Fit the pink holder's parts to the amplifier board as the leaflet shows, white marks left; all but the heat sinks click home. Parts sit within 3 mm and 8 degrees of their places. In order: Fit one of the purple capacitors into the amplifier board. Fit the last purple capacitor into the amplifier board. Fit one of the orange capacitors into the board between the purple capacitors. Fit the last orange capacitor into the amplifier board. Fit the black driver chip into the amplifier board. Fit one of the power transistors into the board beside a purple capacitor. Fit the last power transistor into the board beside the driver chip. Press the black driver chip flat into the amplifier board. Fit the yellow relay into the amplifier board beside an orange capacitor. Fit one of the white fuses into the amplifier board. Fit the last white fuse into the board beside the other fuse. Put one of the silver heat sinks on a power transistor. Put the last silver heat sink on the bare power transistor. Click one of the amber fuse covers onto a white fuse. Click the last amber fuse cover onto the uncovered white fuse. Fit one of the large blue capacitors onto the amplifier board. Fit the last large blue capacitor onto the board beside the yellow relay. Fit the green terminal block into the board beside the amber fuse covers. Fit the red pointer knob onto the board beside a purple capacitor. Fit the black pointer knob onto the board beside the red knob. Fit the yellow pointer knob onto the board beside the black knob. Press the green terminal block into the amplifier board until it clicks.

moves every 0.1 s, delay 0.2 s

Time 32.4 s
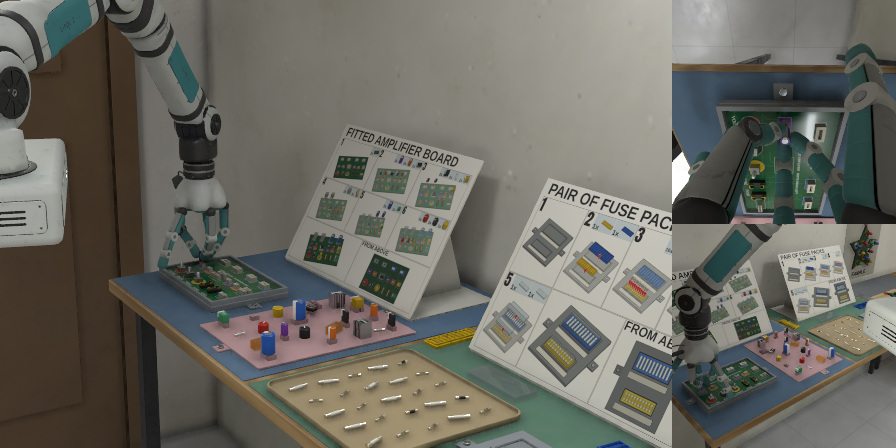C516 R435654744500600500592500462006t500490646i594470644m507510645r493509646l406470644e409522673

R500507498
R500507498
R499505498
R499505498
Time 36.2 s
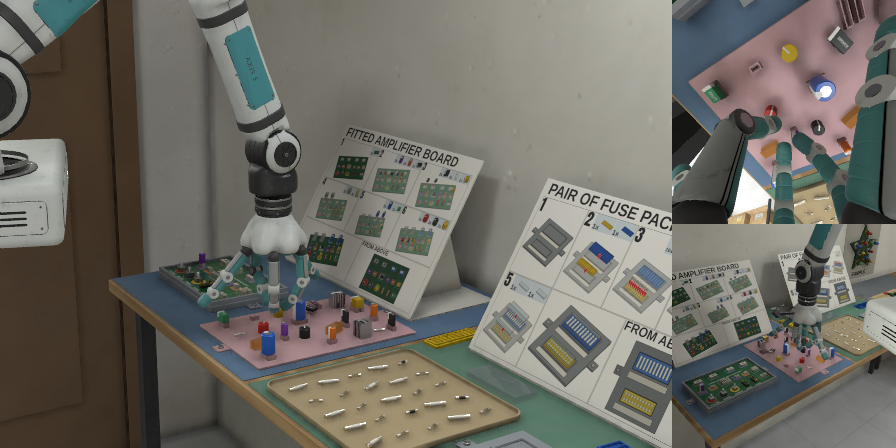C516 R475649660500600501561501421020t500482646i612464630m510515647r490514646l388464630e436496633

hold
hold
hold
R501504499
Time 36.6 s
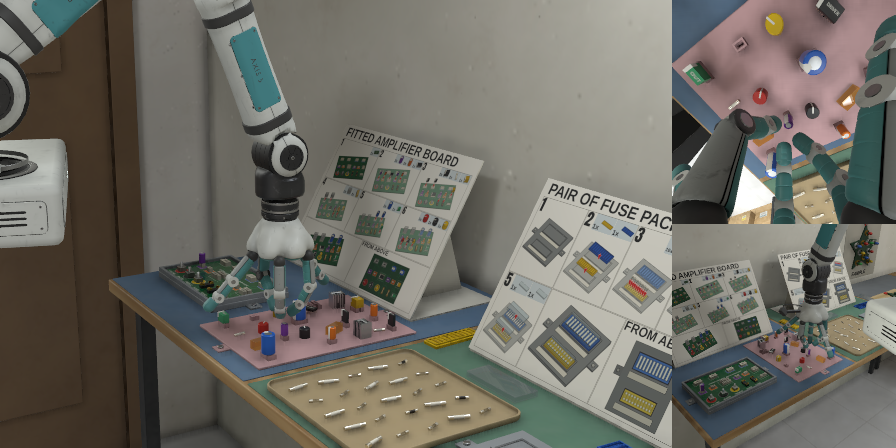C516 R477649656500600500559500419020t500482646i612464630m510515647r490514646l388464630e438496631

R503508499500501499500
R503512499
R502514499
R500512499
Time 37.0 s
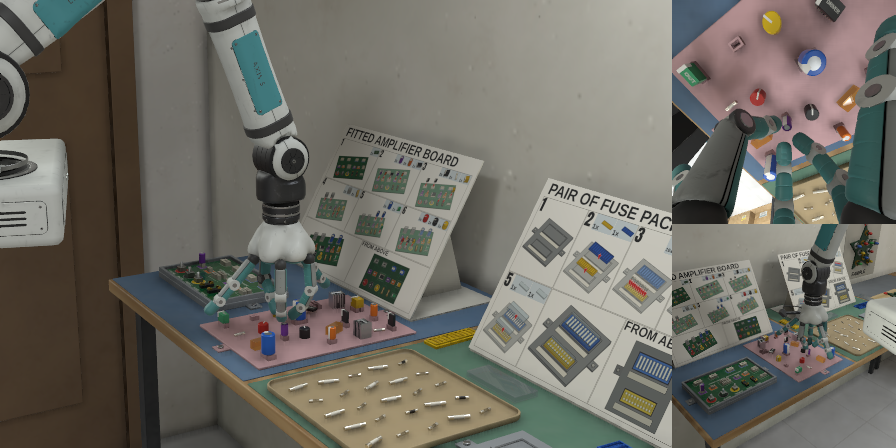C516 R478651655500600500559500419020t500482646i612464630m510515647r490514646l388464630e439497631

R499507499
R499503499
hold
hold
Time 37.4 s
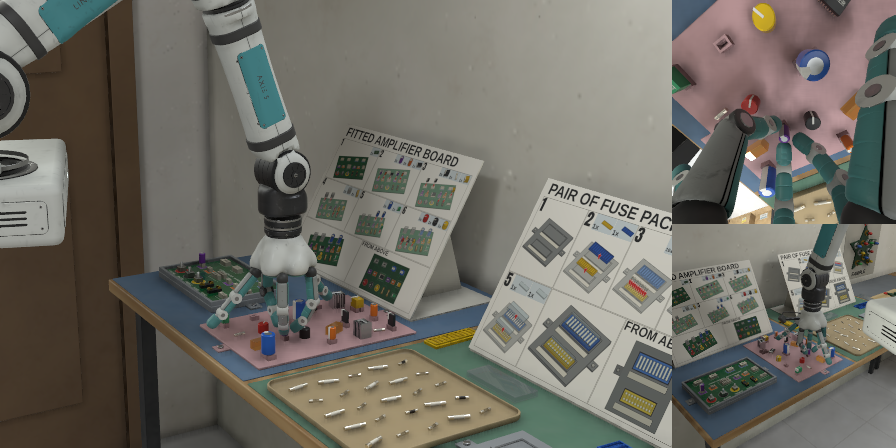C516 R478656656500600500558500419020t500482646i612464630m510515647r490514646l388464630e441501633

Rt500501500i501500499m499498500r501499500l499500499
Rt500505500m497496500r503496500
Rm497496500
Rt500505500m497495500r503496500
Rt500505500m497495500r503496500
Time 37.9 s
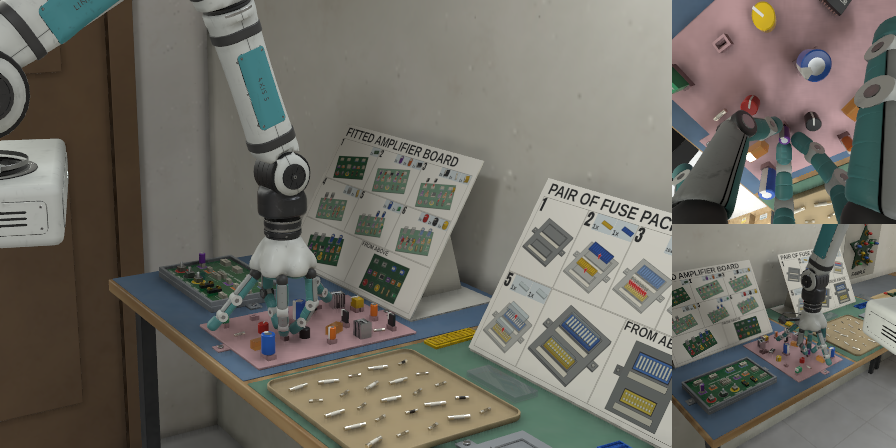C516 R478657655501600500558500419015t500485647i611464631m509512647r491512647l389464631e442501633

Rt500500499m499499500r503496500
Rt500508495i501500499m495493495r505494495l499500499
Rt500516489i498500501m490487489r509488489l502500501
Rt500520487i495501504m488485488r510486488l505501504
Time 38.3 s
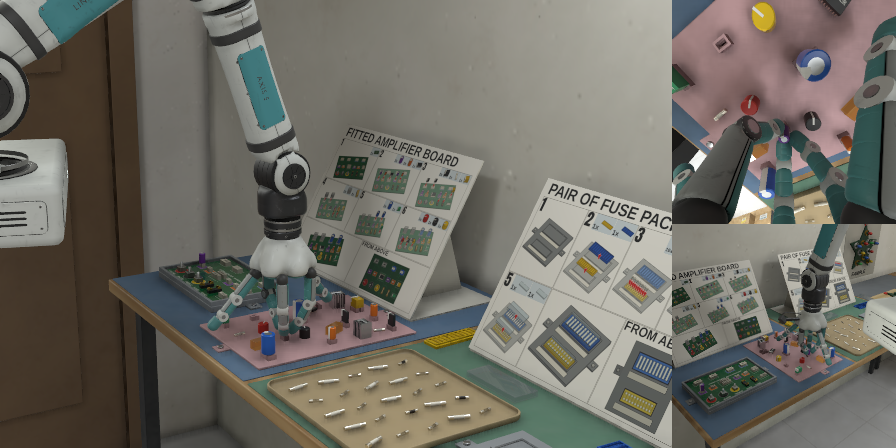C516 R478657655501600500558500419009t500487647i611464631m508510648r493510648l390464631e442501633

Ri494502505m489486489l506502505
R500500499i496502503l504502503
Ri497501502m490485489l503501502
Rt500519487m489485488r511486489
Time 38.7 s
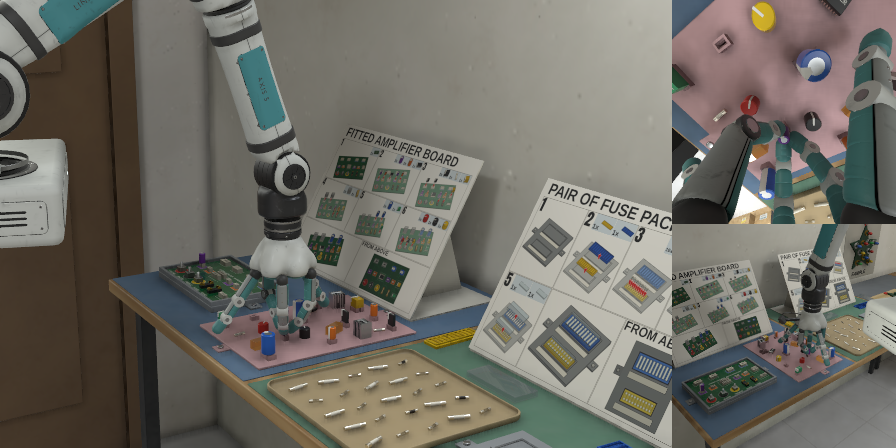C516 R478657655501600500558499419006t500489646i603466638m506509646r493508646l397466638e442501633

hold
R499499499t500520487i502499499l498499499
R499498499t500520486m489484487r512485488
R499496499t500521486
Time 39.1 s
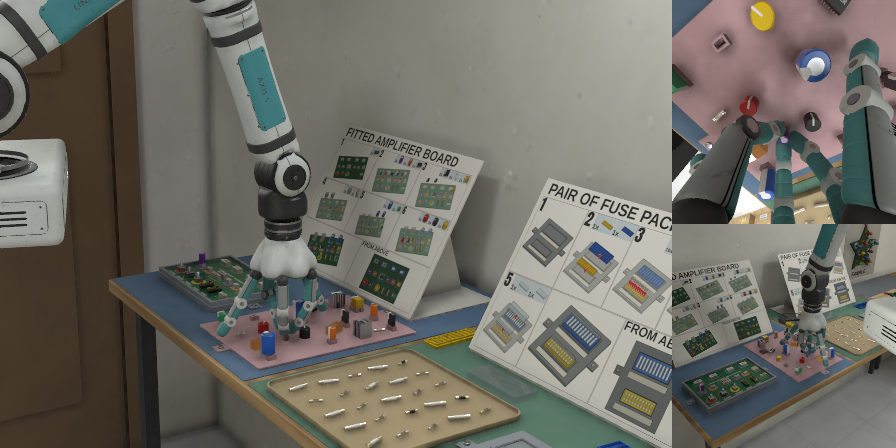C516 R478657655501600500558500419006t500489645i597468642m506509646r493509646l403468642e442502633

R499493500l499500499
R496488506
R492484515t500520486m488483486l501501501
R484487531l503501502
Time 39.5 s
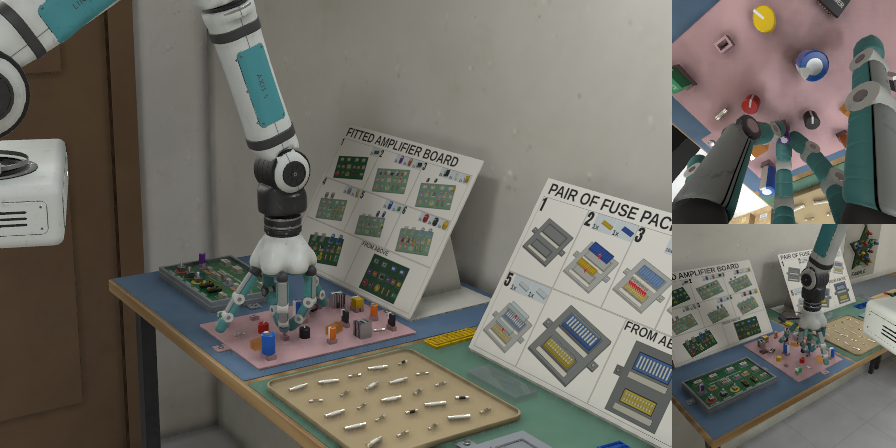C516 R478655656501600500558500419006t500489645i599467640m507509646r493509646l401468640e441501632

R477493546
R473496556l500499500
R472498560l500500499
R471499561501500501500
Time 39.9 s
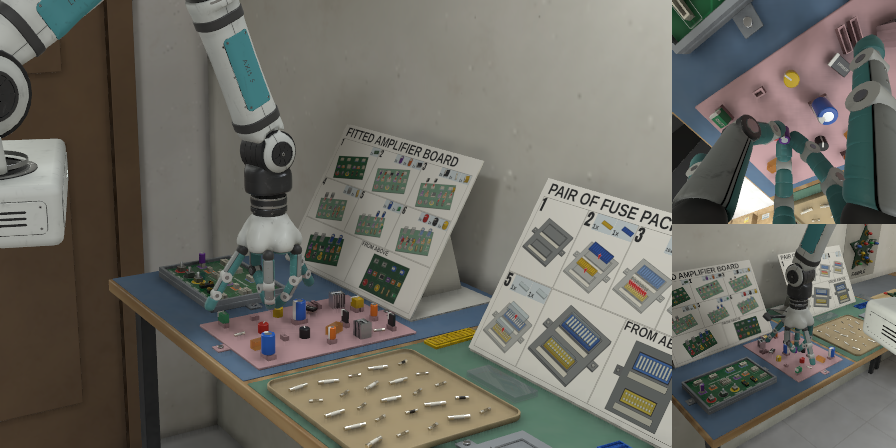C516 R471651672501600500558499419006t500489645i600467640m507509646r494509646l403469642e434498639

R471499561
R471499560l504502502
R472500557l506502503
R477500547
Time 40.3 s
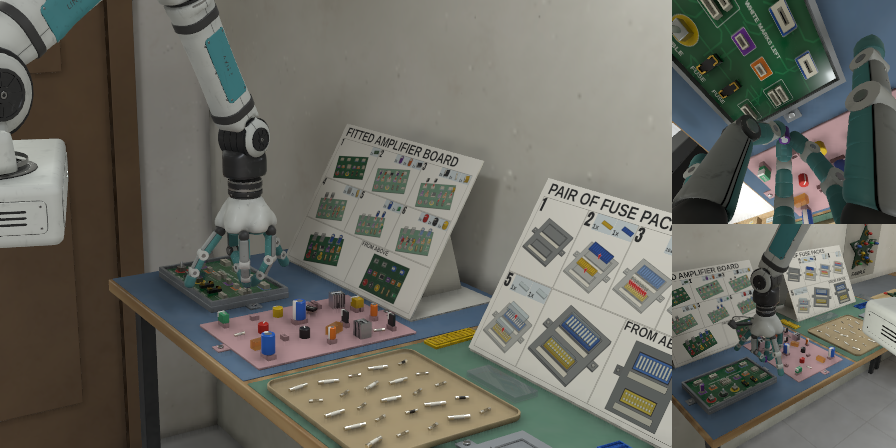C516 R459651699500600500558500419006t500489645i600467640m507509646r494509646l404469641e426503652

R483501534l504501502
R491500518
R497500506
R499499501
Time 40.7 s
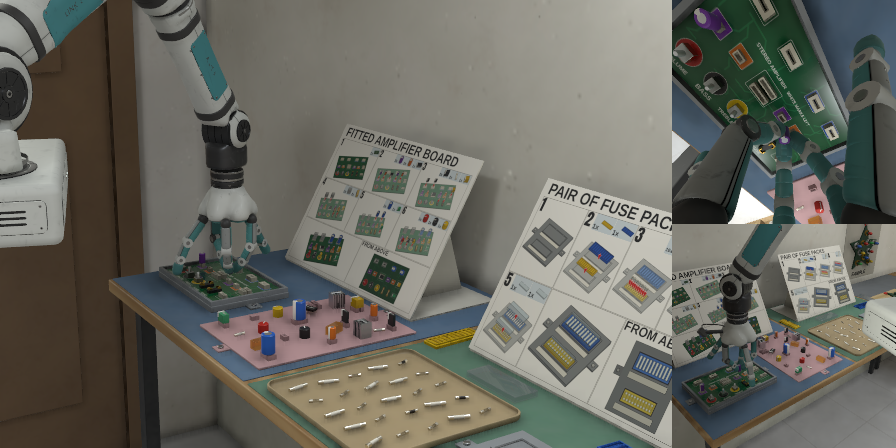C516 R450652718500600500558500419006t500489645i600467640m507509646r494509646l410471644e419509661

hold
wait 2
R500499498500499500500
R500501498500497500500
R500504498501496500500
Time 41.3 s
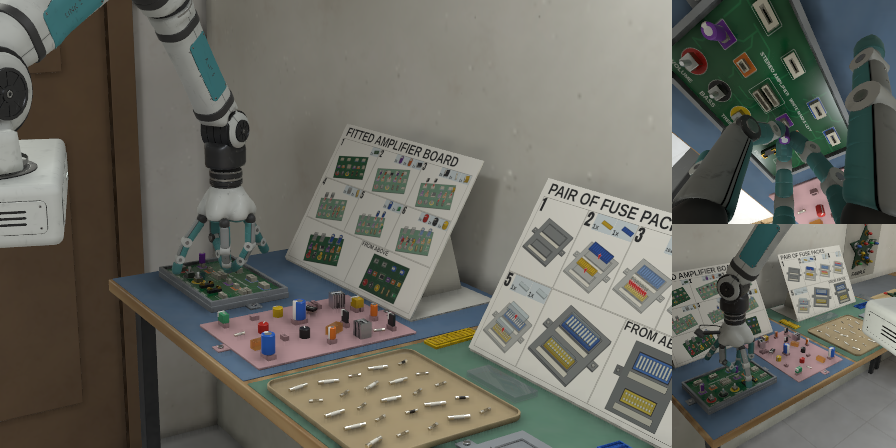C516 R450652719500600500558500419006t500489645i600467640m507509646r494509646l410471645e418510662

R500506498501497500500
R500506498
R500506498
R499506498
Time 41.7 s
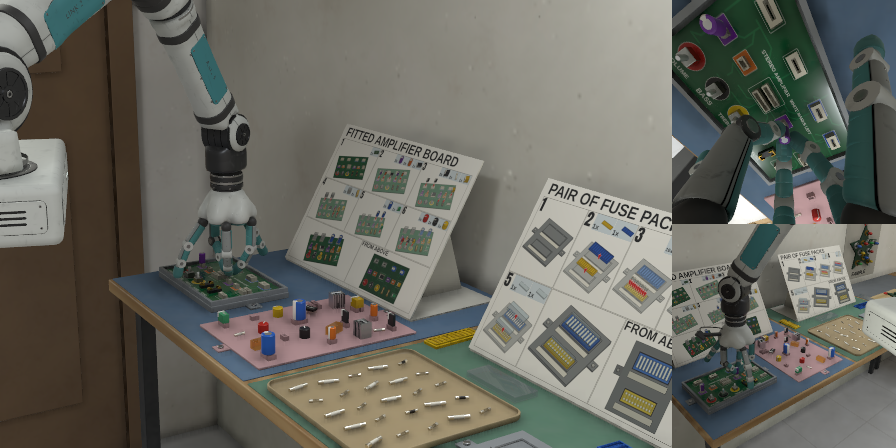C516 R450653719500600501562501421006t500489645i600467640m507509646r494509646l410471645e419511662

R499506499
hold
R499505498
R499505498
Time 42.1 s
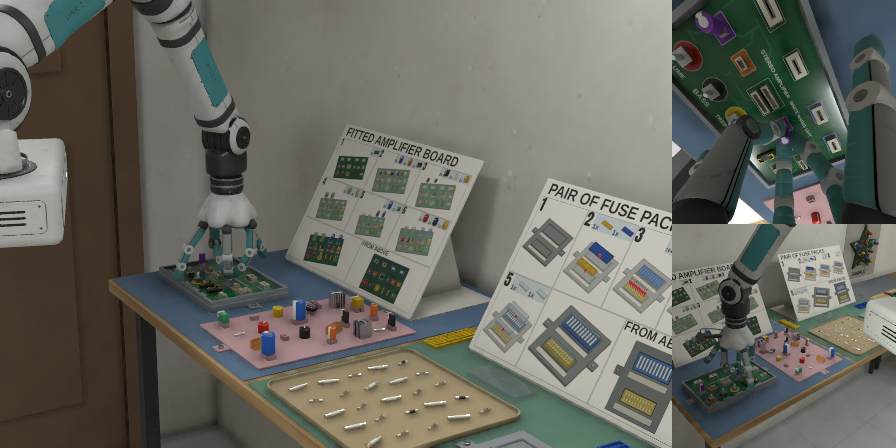C516 R450655719500600501562501422006t500489645i600467640m507509646r494509646l410471645e419512663

R499506498
hold
R500506498
hold
